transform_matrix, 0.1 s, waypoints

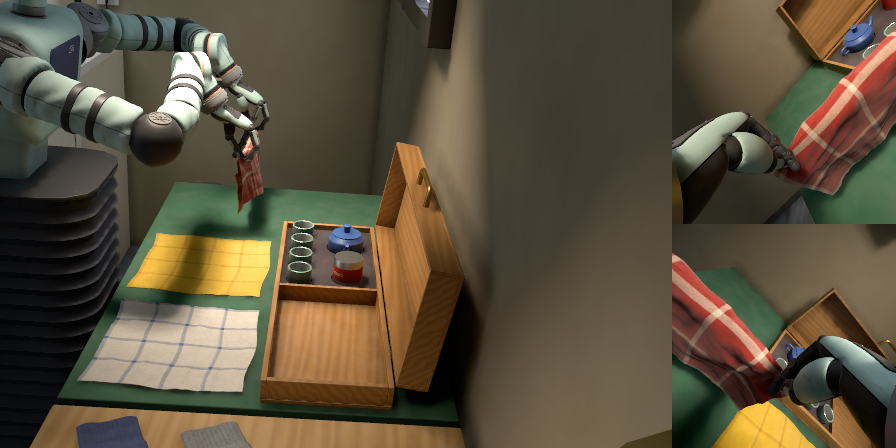R 468 -15 966, 0 0 -100, 100 -2 0, 0, tips 9 46 99, 17 32 101, 3 56 104. L 473 189 967, 0 0 -100, -100 3 0, 0, tips 8 -45 102, 17 -32 101, 3 -55 104. Base. Camera 621 -1540 1483, 4 92 -40, 100 -1 8
right matrix: 0.021 1.000 0.003 0.468 1.000 -0.021 -0.001 -0.015 -0.001 0.004 -1.000 0.966; gripper: 0.000; thumb: 0.009 0.046 0.099; index: 0.017 0.032 0.101; middle: 0.003 0.056 0.104
left matrix: -0.027 -1.000 -0.001 0.473 -1.000 0.027 -0.001 0.189 0.001 0.001 -1.000 0.967; gripper: 0.000; thumb: 0.008 -0.045 0.102; index: 0.017 -0.032 0.101; middle: 0.003 -0.055 0.104
base: 0.000 0.000 0.000

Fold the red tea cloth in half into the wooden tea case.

right matrix: 0.015 1.000 -0.004 0.468 1.000 -0.015 -0.003 -0.013 -0.003 -0.004 -1.000 0.966; thumb: 0.016 0.067 0.086; index: 0.015 0.018 0.092; middle: 0.004 0.047 0.101
left matrix: -0.018 -1.000 0.002 0.473 -1.000 0.018 0.002 0.190 -0.002 -0.002 -1.000 0.966; thumb: 0.018 -0.075 0.083; index: 0.014 -0.016 0.090; middle: 0.004 -0.044 0.100
base: 0.000 -0.027 0.000
